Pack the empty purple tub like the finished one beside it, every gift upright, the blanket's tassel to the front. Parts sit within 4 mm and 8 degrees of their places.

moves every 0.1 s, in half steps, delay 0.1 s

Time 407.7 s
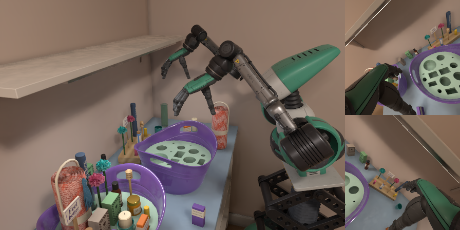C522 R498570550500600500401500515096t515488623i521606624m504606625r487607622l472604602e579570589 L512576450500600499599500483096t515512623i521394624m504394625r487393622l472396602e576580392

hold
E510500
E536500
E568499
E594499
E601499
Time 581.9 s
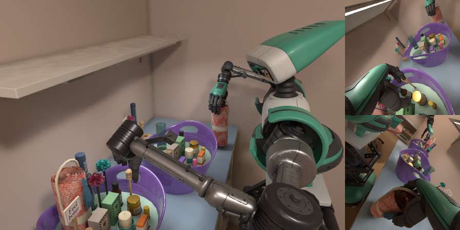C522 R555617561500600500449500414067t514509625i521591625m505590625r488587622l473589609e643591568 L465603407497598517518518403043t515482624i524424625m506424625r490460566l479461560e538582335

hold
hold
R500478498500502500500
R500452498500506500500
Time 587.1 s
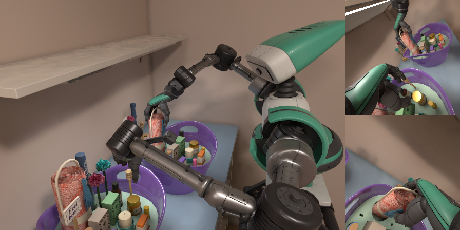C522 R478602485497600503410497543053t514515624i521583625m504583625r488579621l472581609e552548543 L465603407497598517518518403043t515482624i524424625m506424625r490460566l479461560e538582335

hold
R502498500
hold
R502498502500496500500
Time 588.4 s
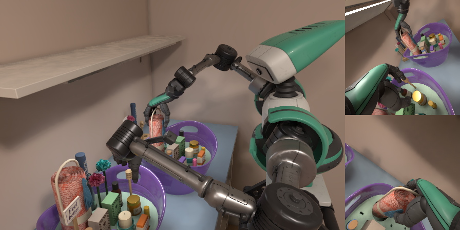C522 R478602485497600503407497536053t515515624i521584625m504583625r488579622l472581609e553549545 L465603407497598517518518403043t515482624i524424625m506424625r490460566l479461560e538582335

Rt499499500i499500500m500501500r500501499l500501500
Rt500499500i500501500m500501500r500502499l500502500
Rt500498500i500502500m500502500r500503500l500503500
Rt500499500i500502500m500502500r500503500l500503500
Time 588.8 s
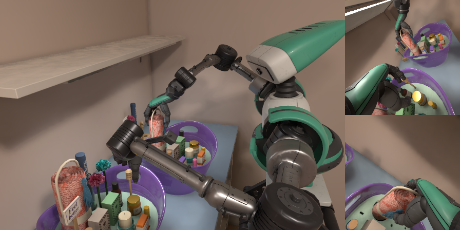C522 R478602485497600503407497537057t514513624i521585625m504585625r487580621l472582609e553549545 L465603407497598517518518403043t515482624i524424625m506424625r490460566l479461560e538582335

Rt500494500i500505500m500505500r500507500l500507500
Rt501486500i500511500m500512500r500512500l501509499
Rt501480499i500517499m500518499r500514500l500511497
Rt501479498i500517498m500519499r500518500l500513494
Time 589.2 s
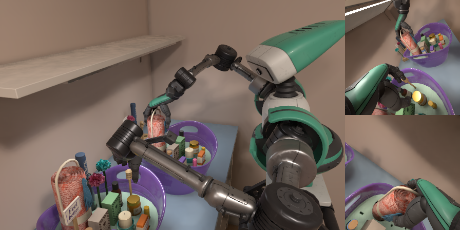C522 R478603485497600503407497536071t514506624i521592625m504591626r487588621l472590609e553549545 L465603407497598517518518403043t515482624i524424625m506424625r490460566l479461560e538582335

Rt501487498m500510499r500511500l499512494
Rt500496499i500504498m500502500
Rr500504500
Ri500501500
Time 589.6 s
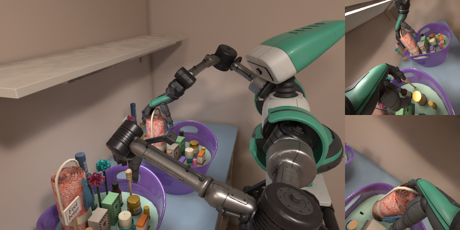C522 R478603485497600503407497536096t515487623i521608623m504608625r487604621l472603603e553549545 L465603407497598517518518403043t515482624i524424625m506424625r490460566l479461560e538582335

Ri500501499
hold
Ri500499500
Ri500499501
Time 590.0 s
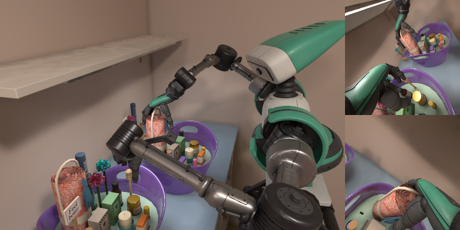C522 R478603485497600503407497536096t515488623i521608623m504606625r487607621l472604602e553549545 L465603407497598517518518403043t515482624i524424625m506424625r490460566l479461560e538582335

Ri500496502
Ri500497501
Ri500497501
hold
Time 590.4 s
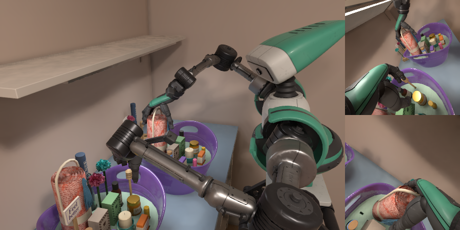C522 R478603485497600503407497536096t515488623i521605624m504606625r487607621l472604602e553549545 L465603407497598517518518403043t515482624i524424625m506424625r490460566l479461560e538582335

hold
hold
hold
hold
hold
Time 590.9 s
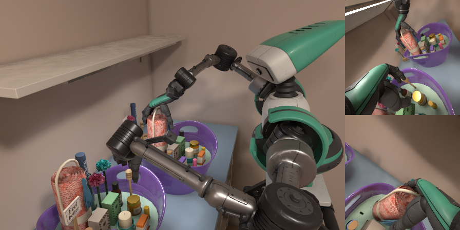C522 R478603485497600503407497536096t515488623i521605624m504606625r487607621l472604602e553549545 L465603407497598517518518403043t515482624i524424625m506424625r490460566l479461560e538582335

hold
Ri500499500
Ri500498500
Ri500498500
Ri500500501
Ri500502500
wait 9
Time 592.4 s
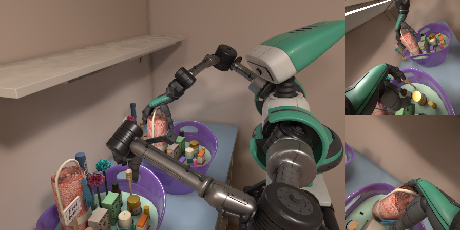C522 R478603485497600503407497536096t515488623i521606624m504606625r487607621l472604602e553549545 L465603407497598517518518403043t515482624i524424625m506424625r490460566l479461560e538582335

Ri500499500
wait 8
R504500498
R506500498
hold
hold
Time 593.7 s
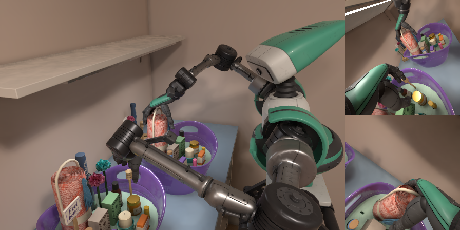C522 R479603485497600503407497537096t515488623i521606624m504606625r487607621l472604602e553549545 L465603407497598517518518403043t515482624i524424625m506424625r490460566l479461560e538582335

hold
R502496500
R502482498
R502464498
R502448498
R502440500
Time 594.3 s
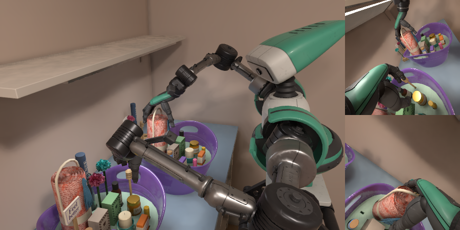C522 R479599484497600503407497536096t515488623i521606624m504606625r487607621l472604602e553548545 L465603407497598517518518403043t515482624i524424625m506424625r490460566l479461560e538582335

R502446498e510478493
R500460498
R500478498
hold
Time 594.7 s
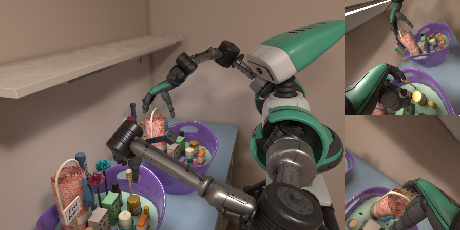C522 R480589484497600503407497536096t515488623i521605624m504606625r487607621l472604602e555544543 L465603407497598517518518403043t515482624i524424625m506424625r490460566l479461560e538582335

hold
hold
Rl501499501
Rr500499500
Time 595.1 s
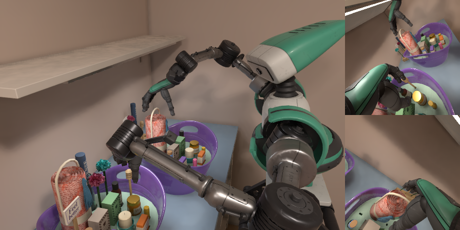C522 R479588484497600503407497536096t515488623i521605624m504606625r487607621l472604602e555544543 L465603407497598517518518403043t515482624i524424625m506424625r490460566l479461560e538582335

Ri501500500m501500500r500482501l501493503
Ri502500500m502500500r501452490l502470506
Rr502436461l506441489
Ri502501500r503452449l506442461
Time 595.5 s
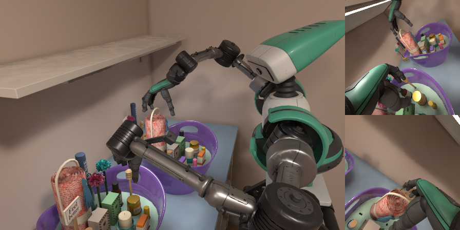C522 R479588484497600503407497536096t515488623i522605624m505606625r488574619l473585608e555544543 L465603407497598517518518403043t515482624i524424625m506424625r490460566l479461560e538582335

Rm501500500r502479458l505467455
Rl501492466
Rl500500490
Rr500501495l500500495
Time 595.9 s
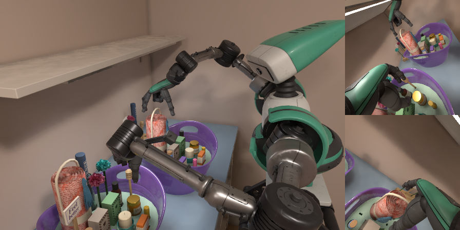C522 R479588484497600503407497536096t515488623i524606624m506606625r490539570l479539563e555544543 L465603407497598517518518403043t515482624i524424625m506424625r490460566l479461560e538582335

Rr500500498l501500498
R499498512500500502500t500511501i500490501m500494500r500501497l500501498
R496498534496504506500t500517501i500484501m500488500
R493500564489508511500t500517501i500485501m500487500
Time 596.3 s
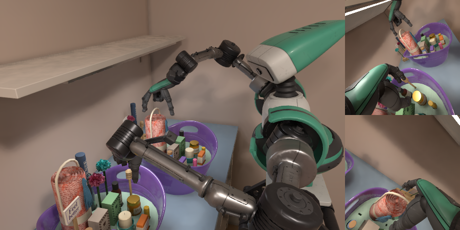C522 R479588485497600502407496537094t515493624i524601625m506603625r490540567l479539560e555544544 L465603406497598517518518403043t515482624i524424625m506424625r490460566l479461560e538582335

R491504590485514517500t500514500i500487500m500487500
R491506604481518521500t500514500i500487500m500488500e558530575
R491510604479520525500t500511500i500488500m500488500e562534571
R491514598479520527500t500505500i500495500m500488500e561540565
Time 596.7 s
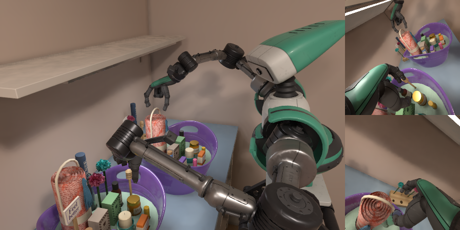C522 R477589503484598492412489547057t515512624i524582625m506587625r490540566l479539560e564549556 L465603407497598517518518403043t515482624i524424625m506424625r490460566l479461560e538582335

R493516590479520527500t500503500i500496500m500495500e559544559
R494522586477522525500m500495500e556546551
R494524582477522525500m500499500l500500499e554544543
R490528580479520525500t501506500i500496500m500497500r500500498l500501498
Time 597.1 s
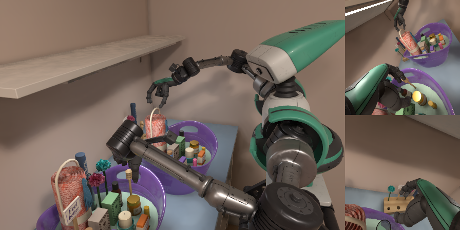C522 R474593520464591481423483561046t515516624i524577625m506578625r490540566l479539560e576557568 L465603407497598518518518403043t515482624i524424625m506424625r490460566l479461560e538582335

R488528575479520527500t501500500i500499500m500499500r500499500l501500500
R488530574479522527500t501505500i500497500m500497500r500500499l501500500
R488530574479522525500t500498500i500501500m500499500r500500501
R484530573477520525500
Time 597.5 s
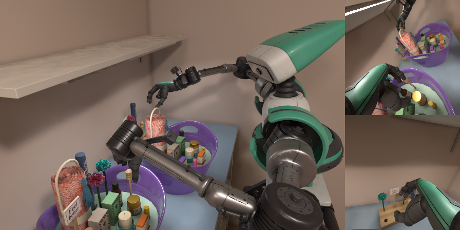C522 R471598536445580474436480574040t516520624i524574625m506576625r490540565l479539559e585567575 L465603407497598517518518403043t515482624i524424625m506424625r490460566l479461560e538582335

R482530573477520527500i500502500m500501500
R480530571479522527500
R480528573479522525500e516528507
R478528573479520525500e510526504
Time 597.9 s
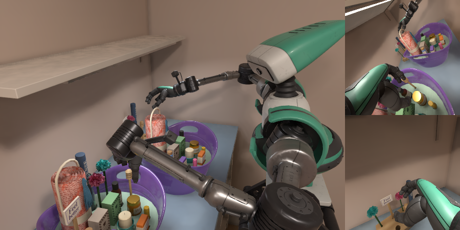C522 R467603550428564472451483586044t515518624i524576625m506576625r490540566l479539559e591575578 L465603407497598517518518403043t515482624i524424625m506424625r490460566l479461560e538582335

R476530577477520527500e502526502
R472532579477522527500e496528502
R470532583477522527500
R466536582479522525500e482544497
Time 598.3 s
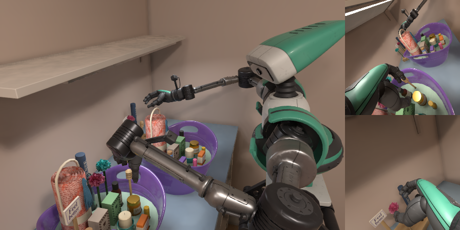C522 R461609566414545474467490594044t515517624i524576625m506576625r490540566l479539559e591580578 L465603407497598517518518403043t515482624i524424625m506424625r490460566l479461560e538582335

R462534582481520523500e474556493
R464534570483516519500e471560489
R469530551487512515500e475550489
R479518527e480532491
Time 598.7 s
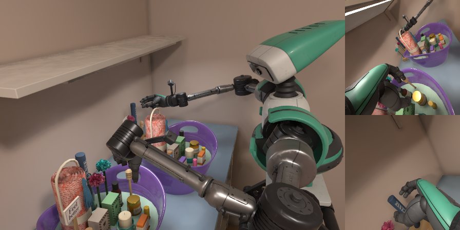C522 R453615582406529480479498598044t515517624i524576625m506576625r490540566l479539559e587590577 L465603407497598517518518403043t515482624i524424625m506424625r490460566l479461560e538582335

R490508507498504504500
hold
hold
R500498500
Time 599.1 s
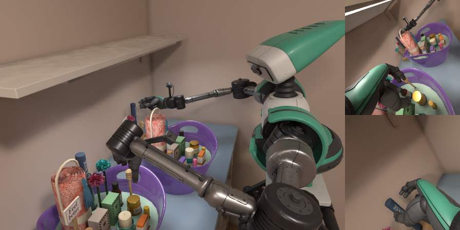C522 R451617584405526482481499598044t515517624i524576625m506576625r490540566l479539559e584595576 L465603407497598517518518403043t515482624i524424625m506424625r490460566l479461560e538582335

R498500500
R486508497
R474516495e477522489
R462524490e465536480
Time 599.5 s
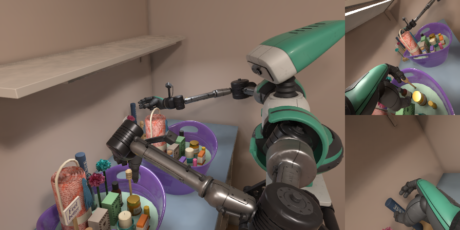C522 R449618583405526482481499598044t515517624i524576625m506576625r490540566l479539559e583595575 L465603407497598517518518403043t515482624i524424625m506424625r490460566l479461560e538582335

R458528492t500503500i500497500m500498500e461540476
R462524492t500505500i500495500m500495500e465532476
R474518495e473524483
R486508497t500504500i500495500m500495500
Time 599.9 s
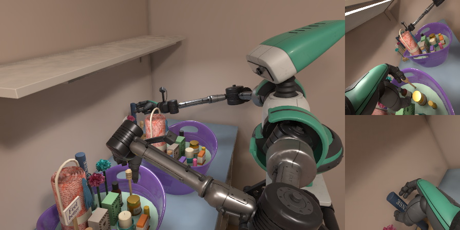C522 R442623582405526482481500598037t515521624i524573625m506573625r490540566l479539559e576602571 L465603407497598517518518403043t515482624i524424625m506424625r490460566l479461560e538582335

Rt500503500i500495500m500495500
Rt500503500m500495500
Rt500503500i500495500m500495500
Rt500503500i500495500m500495500
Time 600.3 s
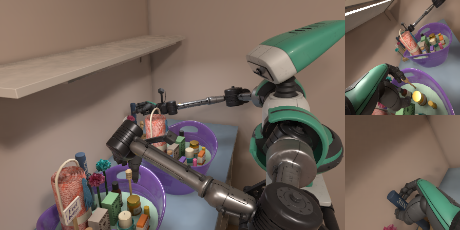C522 R440624582405526482481500598028t516524624i524567625m506567625r490540566l479539559e574604570 L465603407497598517518518403043t515482624i524424625m506424625r490460566l479461560e538582335

Rt499504500i500495500m500495500
Rt499500500i500499500m500499500
R500496500t500505499i499499499m500499499r500500499
R500486500t501511497i499497498m500497498r500500497l500500498
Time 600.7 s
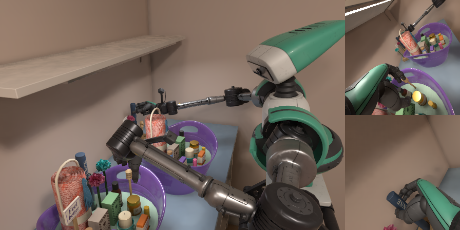C522 R440624582405526482481500598025t515524625i524565626m506565626r490540566l479539559e574604570 L465603407497598517518518403043t515482624i524424625m506424625r490460566l479461560e538582335

R500472500t501514497i499495499m500495498e504504500
R500460500t501512497i499494499r500500497l501500497e504506500
R502458500m500494498r500500497e504504500
R502460500i499493498r500500497l501501498e502498502
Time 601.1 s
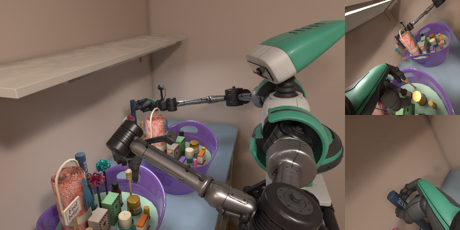C522 R440618582405526482481500598023t515527624i523565625m506565625r490540563l479539557e575604570 L465603407497598517518518403043t515482624i524424625m506424625r490460566l479461560e538582335

R500470500r500500497l500500498e502500500
R500484500r500500497l500500498e500502500
hold
Rt501512497r500501497l500501498
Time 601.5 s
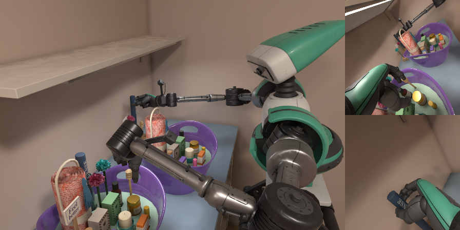C522 R440613582405526482481500598023t515527624i523564625m507565625r491540559l479539554e575604570 L465603407497598517518518403043t515482624i524424625m506424625r490460566l479461560e538582335

hold
hold
R518486501500498500500r499501499l500501499
R540472500500496500500
R563454491500490500500
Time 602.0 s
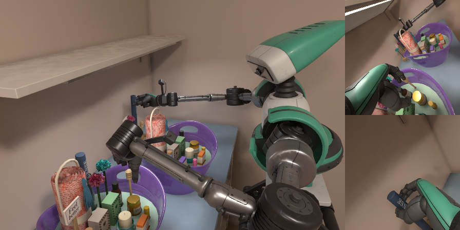C522 R444610582405526481480500598023t515527624i523564625m507565625r490541557l479541552e579603572 L465603407497598517518518403043t515482624i524424625m506424625r490460566l479461560e538582335

R575444476500482500500m499494498r500501499l500501499
R576438458500476500500
R571438440500472500500
R560440425500470500500
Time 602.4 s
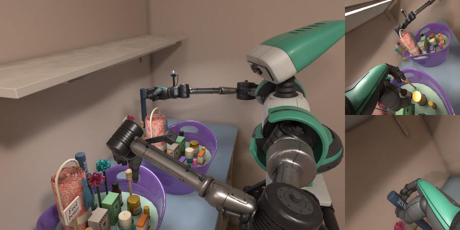C522 R457601576408526470469500595023t515527624i523564625m506564625r490542556l478542551e590598577 L465603407497598517518518403043t515482624i524424625m506424625r490460566l479461560e538582335

R552442419502468500500e552458511
R544444414502466498500
R541444412500466498500
R537442408500466500500
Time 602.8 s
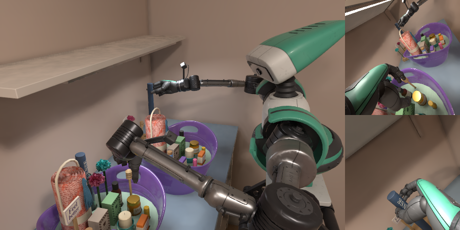C522 R468589559417527452450499586023t515527624i523564625m506564625r490542556l478542551e601590579 L465603407497598517518518403043t515482624i524424625m506424625r490460566l479461560e538582335

R533442408500466500500
R529440407500468500500
R527440407500470500500
R523438405500474500500
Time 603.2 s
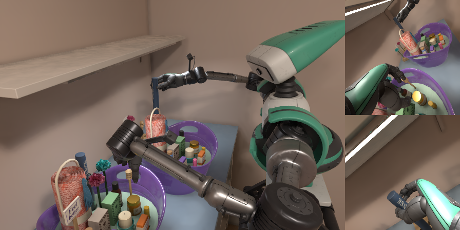C522 R475578539429527435432499573023t515527624i523564625m506564625r490542556l478542551e604586579 L465603407497598517518518403043t515482624i524424625m506424625r490460566l479461560e538582335

R519438405500478500500
R517442405500486500500
R515448407500492500500e454484496
R512468421
